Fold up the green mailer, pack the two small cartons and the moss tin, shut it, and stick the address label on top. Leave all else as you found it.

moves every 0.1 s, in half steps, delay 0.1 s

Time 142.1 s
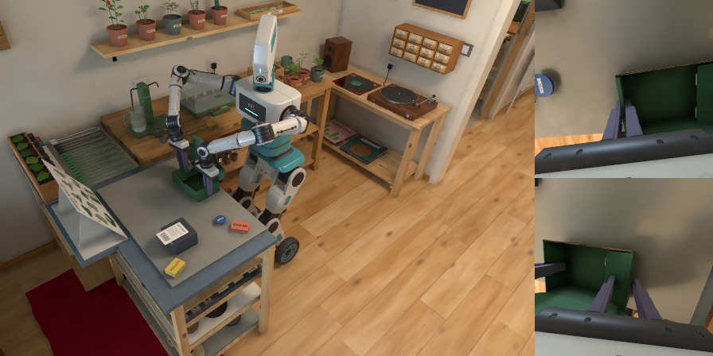C539 R408809643515598485433521571042e396713722 L443816607501600499430501571008e507714590

R492526507522500521500e517494442
R490530508527500524500e518506436
R489530512526500522500
R494522509515500514500
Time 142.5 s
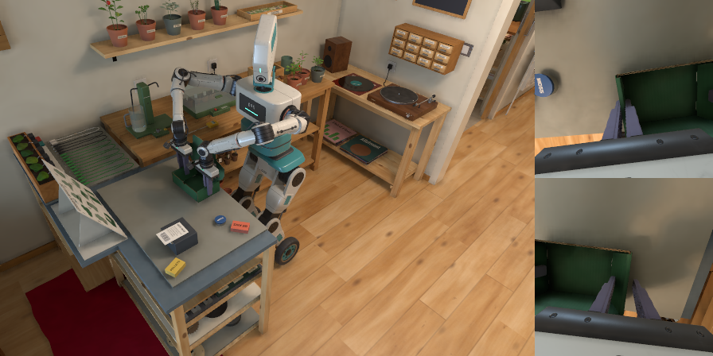C539 R406814645498600503431497572039e401713710 L443816607501600500430501571008e507714590

R497508503507500506500
hold
R498502502500500500492
hold
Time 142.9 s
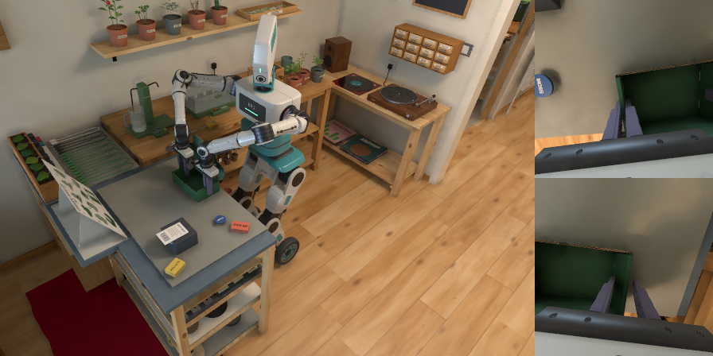C539 R406815645495600505431493572032e402713708 L443816608501600500430501571008e507714590

R497502503500500500492
hold
R495502505502500500492
hold
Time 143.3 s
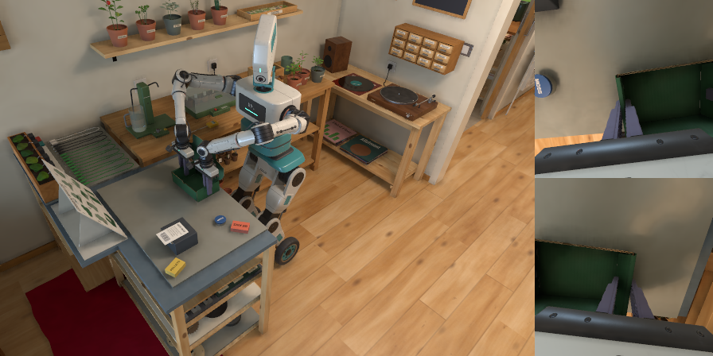C539 R407815644496600504431494572024e401713708 L443816608501600500430501572008e506714590

R495504505503502503492
R495514505503502503500
R495524505
R495534505
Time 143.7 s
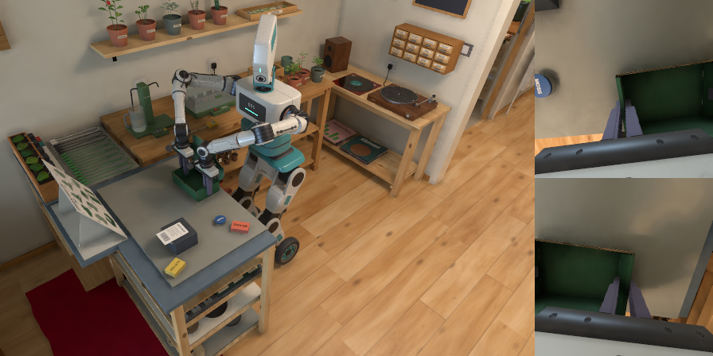C539 R407815645497600503431496572020e401713709 L443816608501600500430501572008e507714590

R495544505505502503492e499528485
Re496532491
hold
R494530507
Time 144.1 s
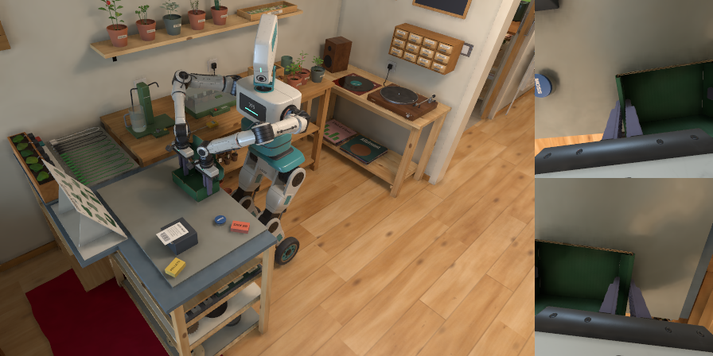C539 R407815644497600502431496572019e400715709 L443816608501600500430500571008e506714590

R494520507
R494518507
hold
hold
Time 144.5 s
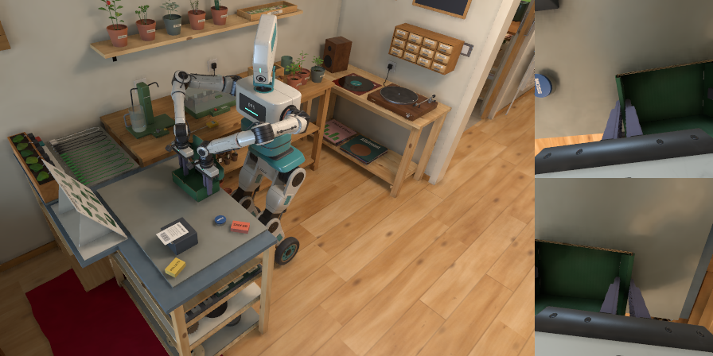C539 R407815644497600502431496572018e400715710 L443816608501600500430500571008e507714590

R497518505507502504510
R497518505507502504508
hold
hold
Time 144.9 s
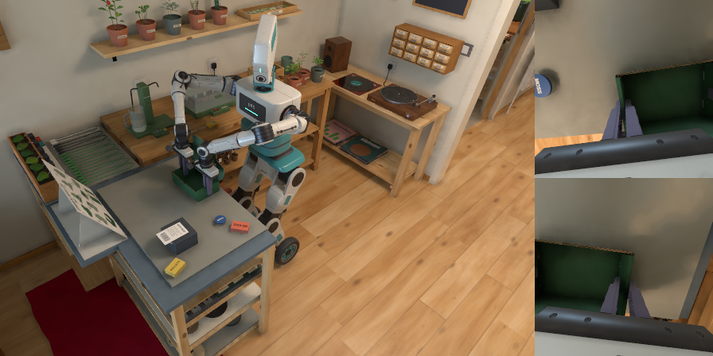C539 R407815645497600502431496572018e400715710 L443816608501600500430501571008e507714590

hold
hold
R497502503502500500500
R498494502495500495500
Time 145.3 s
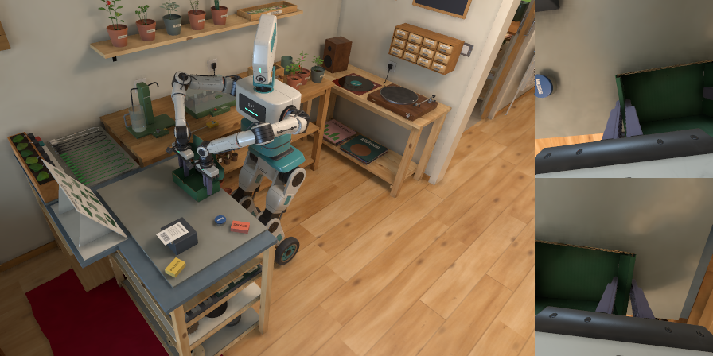C539 R406817645495600505431493572027e400716708 L443816608501600500430501572008e507714590

R500486500492500490500
R500488500493500492500
R500494500
hold
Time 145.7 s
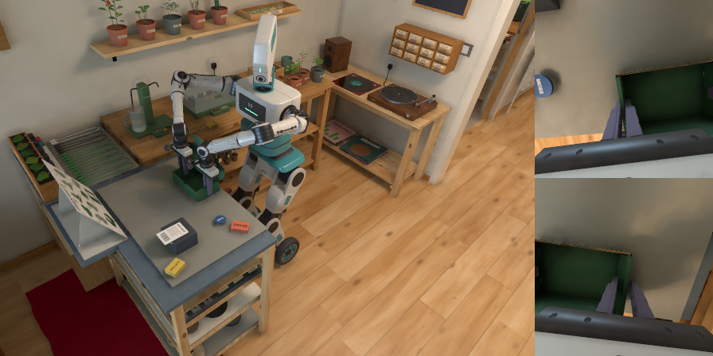C539 R406815645500600500431500572027e399716712 L443816607501600499431501572008e507714590

R498500500500500500492
hold
hold
hold
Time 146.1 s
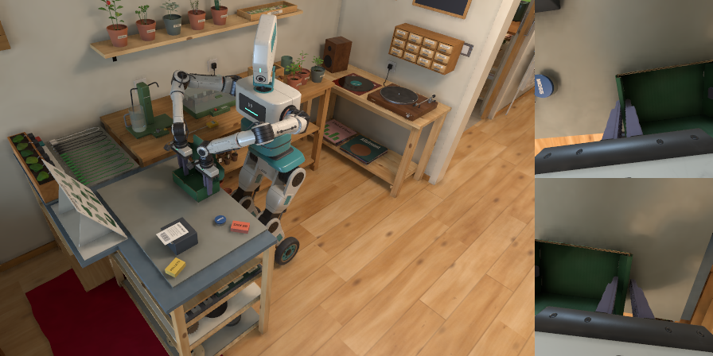C539 R406815645501600500431500572027e399716712 L443816607501600499430501572008e507714590

hold
R497500503502502502492
hold
R498500502502500500493
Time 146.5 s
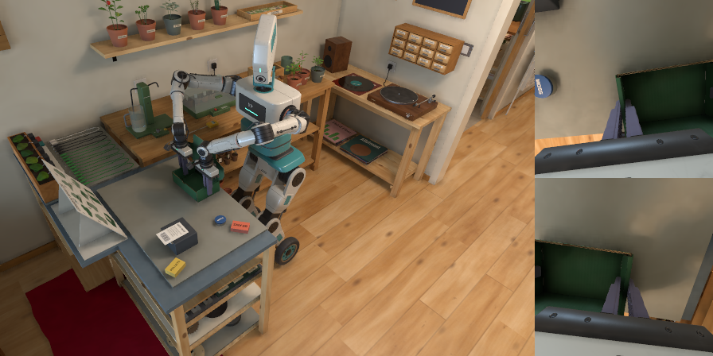C539 R407815645501600500431501572015e399716713 L443816608501600500431501572008e507714590

hold
R500502500500500502496
hold
R500502500500500500497
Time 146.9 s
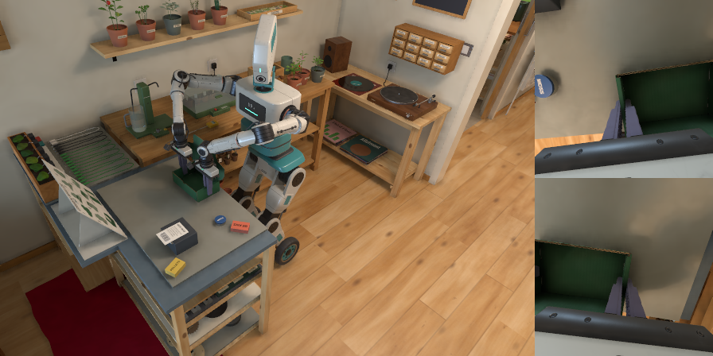C539 R406815645500600500431500572008e399716713 L443816607501600499430501572008e507714590

R500502500500500500497
R500502500495502495497
R500502500488502489497
R500502500485500486500
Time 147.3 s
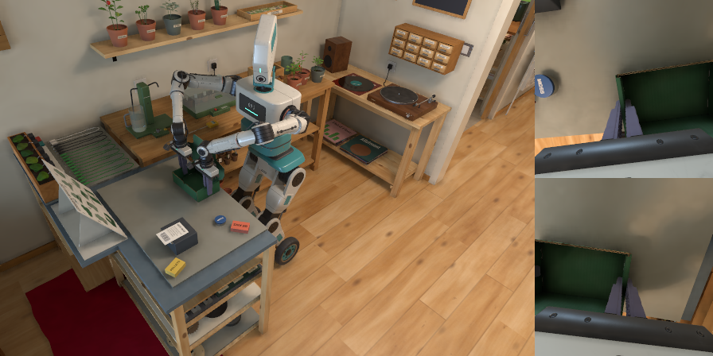C539 R406815645503600498431504572009e398717715 L443815607501600499431502572008e506714590

R500502500485500486500
R500502502488502489500
hold
R500502502498500500500
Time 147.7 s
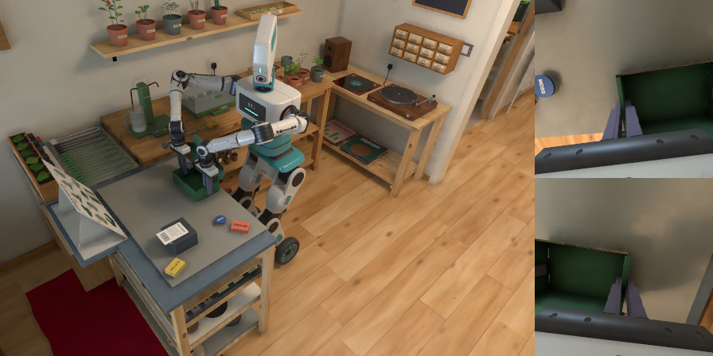C539 R406815645507600493431510572011e396718718 L443815607502600499431502572008e506713590

R498502502505500505500
R498502502507500508500
R498502502508502508500
R497502503512502511500
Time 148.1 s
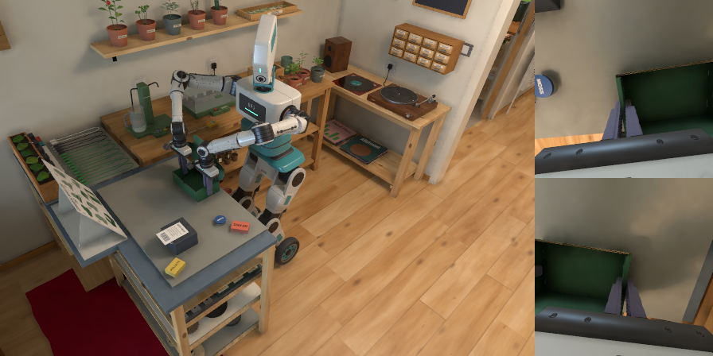C539 R406815645501600500431501572009e398716713 L443816607501600499430501572008e507714590

R498504502512500511500
R497512503
R497522503
R499532504507502506500
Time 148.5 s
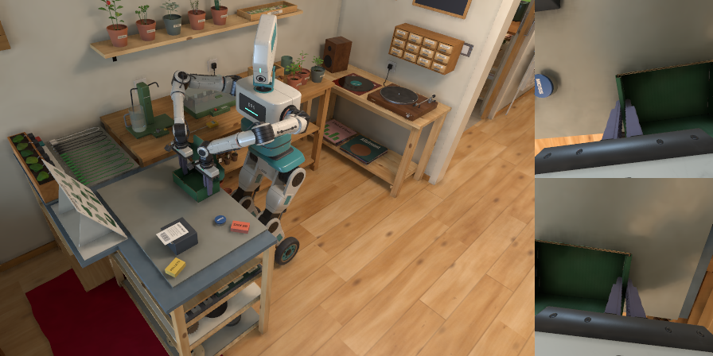C539 R406815645498600502431497572009e399716711 L443816607501600500430501572008e507714590

R497542503
R499542504
R499540504
R499530504
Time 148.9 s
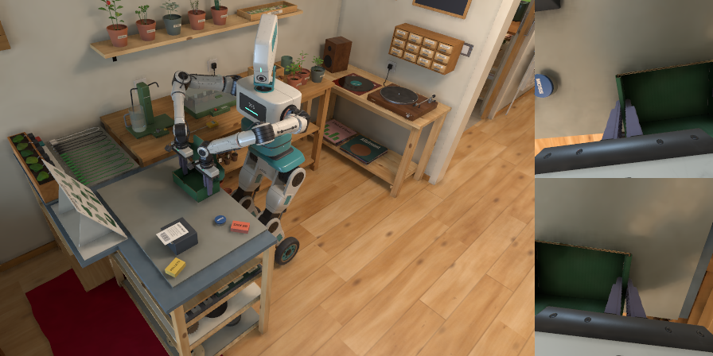C539 R406815645498600503431496572009e399716710 L443816607501600500430501572008e507714590

R499520504
R499518504
hold
hold
R500508502500500500513
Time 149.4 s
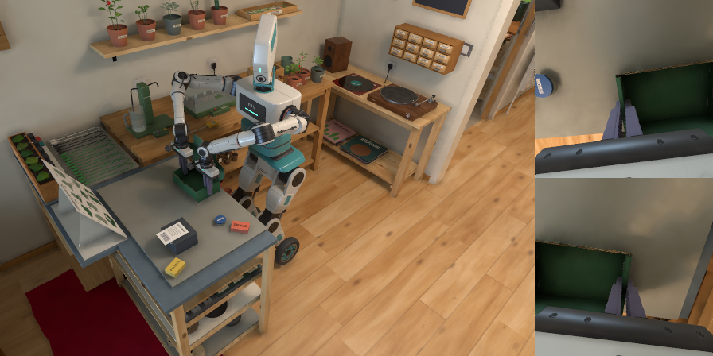C539 R406815645497600503431496572009e399716710 L443816607501600500430501572008e507714590

R500500500495500495500
R500498500
hold
hold
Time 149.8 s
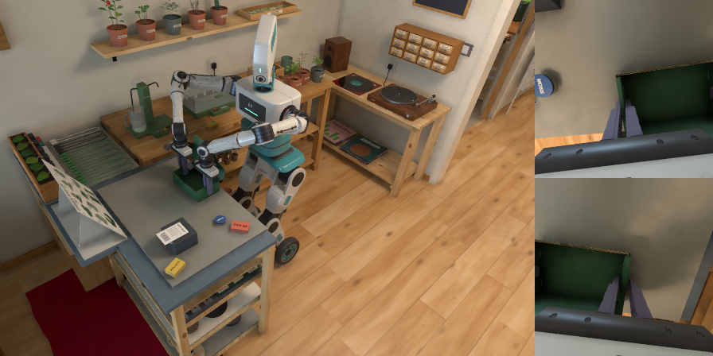C539 R406815645500600500431501572022e398716713 L443816607501600499430501572008e507714590

hold
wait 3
R500500500500500500508
hold
hold
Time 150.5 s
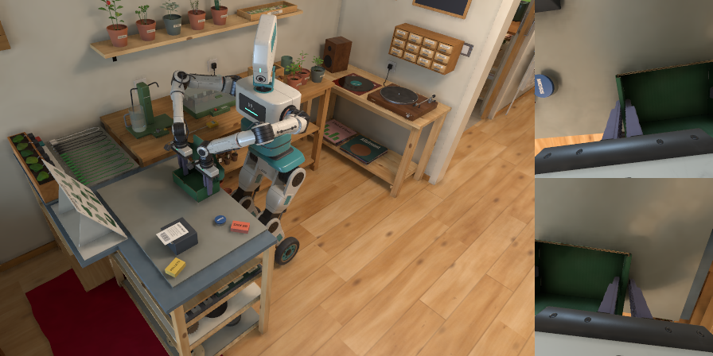C539 R406815645500600500431500572022e399716712 L443816607501600499430501572008e507714590

hold
hold
hold
R500486500
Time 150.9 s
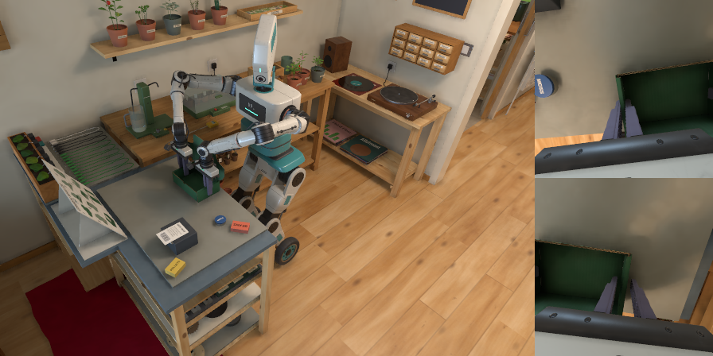C539 R406815645500600500431500572030e399716712 L443816607501600499430501572008e507714590

R502460500498502498500
R502444500
R500440502
R500454500
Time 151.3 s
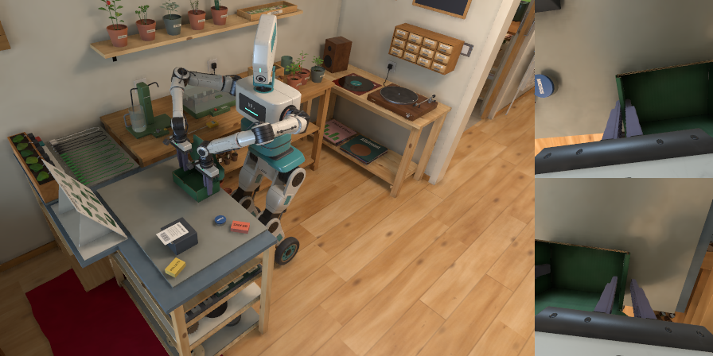C539 R407806645501600499431501573030e399713715 L443816607501600499430501572008e507714590

R498480500
R498496500
hold
R502500500500500500492
hold
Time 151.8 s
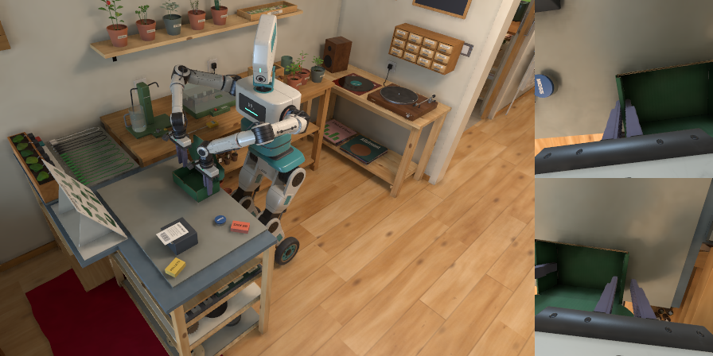C539 R406801645501600500431501573030e399710716 L443816607501600500430501572008e507714590

hold
R498500500500500500492
hold
R500502500500500500494
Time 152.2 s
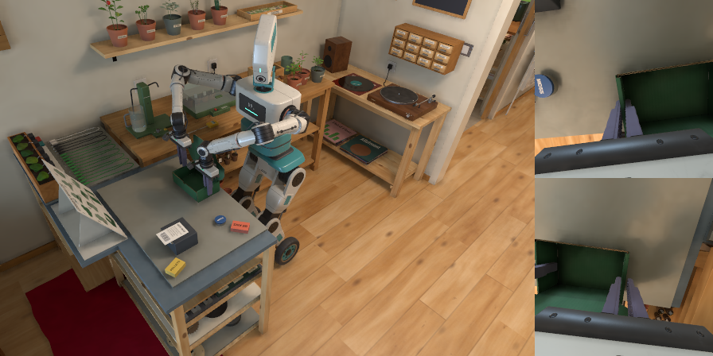C539 R406801645501600500431501573014e399710716 L443816607501600499430501572008e507714590

hold
R500500500500500500497
hold
R500500500
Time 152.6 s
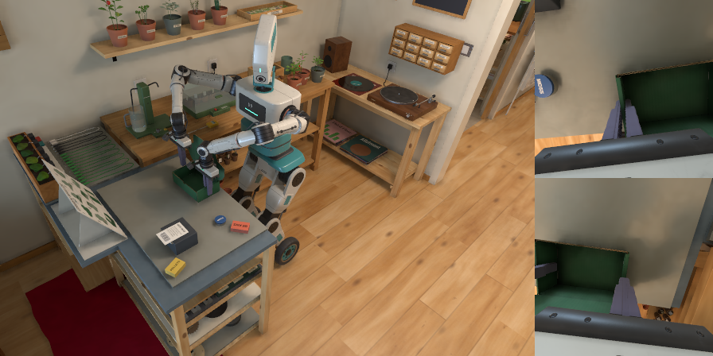C539 R406801645501600500431501573000e399710716 L443816607501600499430501572008e507714590

hold
hold
R500522500
R500542500502498502500
R500532500
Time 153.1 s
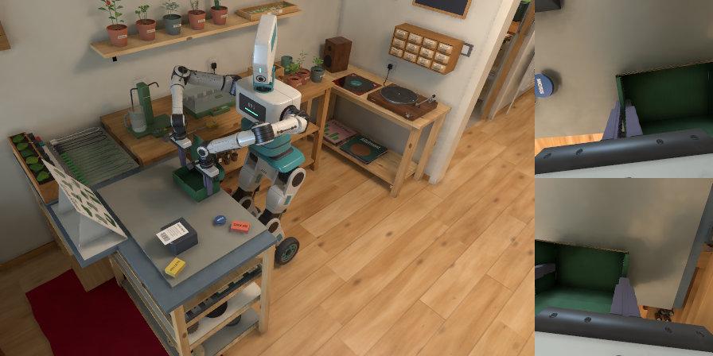C539 R407805645500600500431500572000e399712715 L443816607501600499430501572008e507714590

hold
R498520502
hold
hold
R498534502
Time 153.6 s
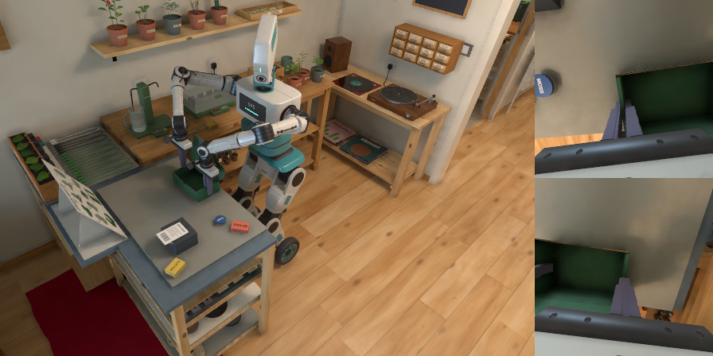C539 R407805645500600500431500572000e399712715 L443816607501600500430501572008e507714590

R498544502
R498546502
hold
R498546502
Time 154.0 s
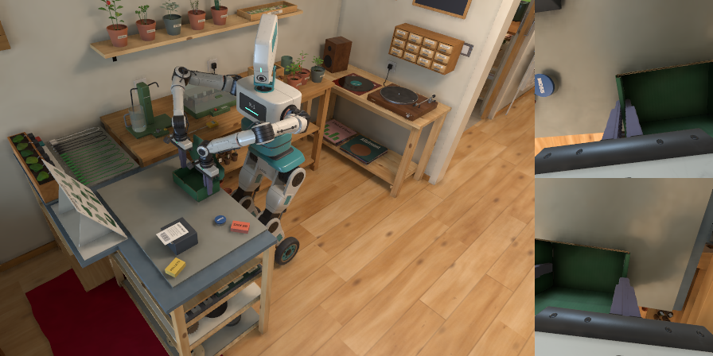C539 R407805645499600500431500572000e399712715 L443816607501600499430501572008e506714590

hold
hold
R498524502 L498502500498500498506
R497500497501498496500
R490474479498486483500
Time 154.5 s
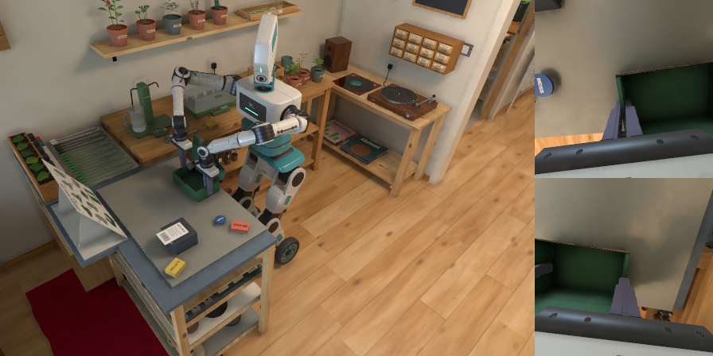C539 R407805645499600500431499572000e399712715 L443816607501600499430501572008e507714590

R486454460492472470500
R491460455479458465500
R496476454466448468500
R497484456459446473500
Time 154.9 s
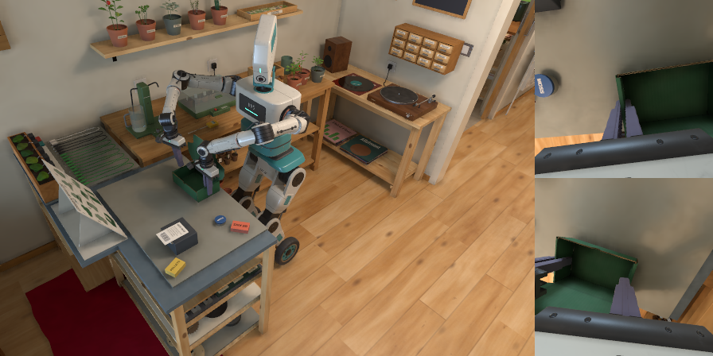C539 R405797637523597493417523551000e397720715 L443816607501600499430501572008e507714590

R501488457454448476500
R511496461448452485500
R518502465442456493500
R522502466439458497500
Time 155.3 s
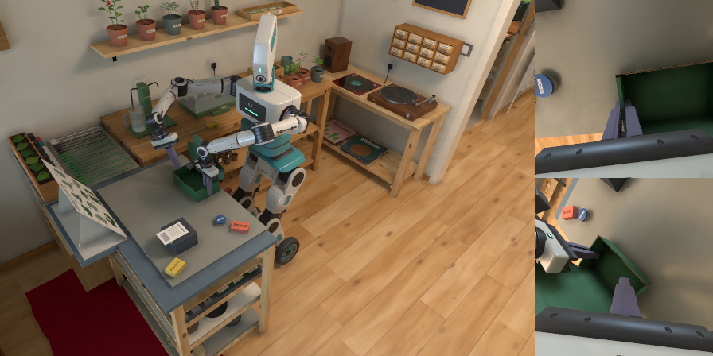C539 R406795628543586473411546504000e394731720 L443816607501600499430501572009e507714590

R523500468439460497500
R525500469439460497500
R525500469439458497500
R528502467439458497500
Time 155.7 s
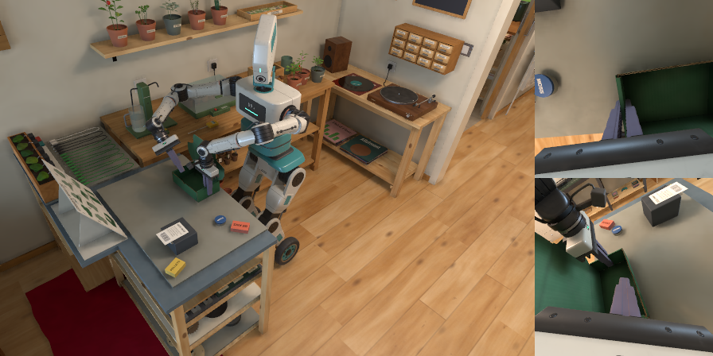C539 R411795621556570455417541462000e393741724 L443816607501600499430501572009e507714590

R539502463439458497500
R560508452442458502500
R576512441448462503500e536544428
R573514446465474502500
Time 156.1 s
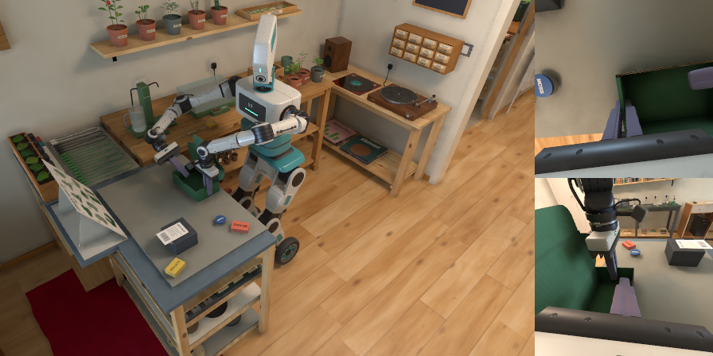C539 R420796613573546449437516424000e398756717 L443816607501600499430501572009e507714590

R558514459481486502500
R546512469491494502500
R537514473
R522522484
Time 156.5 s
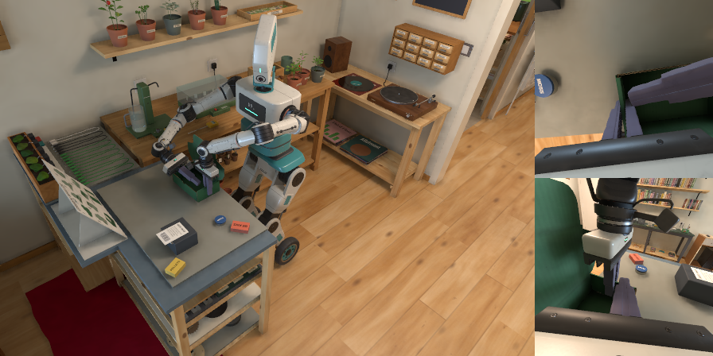C539 R434798603579538452448500414000e404761706 L443816607501600499430501572009e506714590

R507530495
R500532500 L500506498
R500538500 L500510498497502497500
R502540500 L500516500
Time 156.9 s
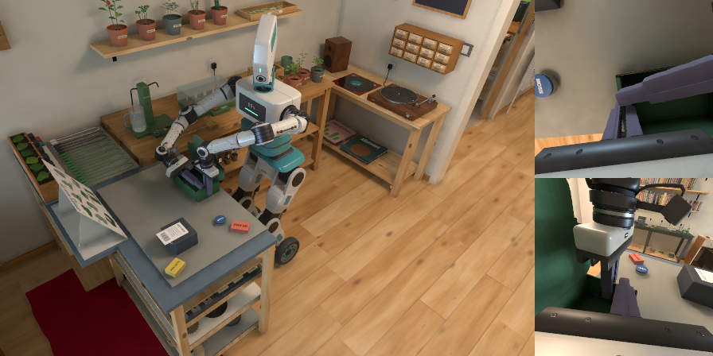C539 R437802601580536451448499415000e407763703 L443816607501600499430501572009e506714590

L500518500497502495506
R504536501
L500516500
hold
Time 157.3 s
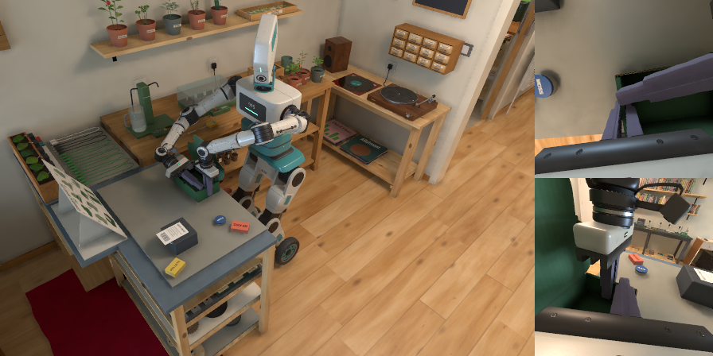C539 R436802601580535451448498415000e407764703 L443817607501600498431502572009e506714590

hold
hold
hold
hold
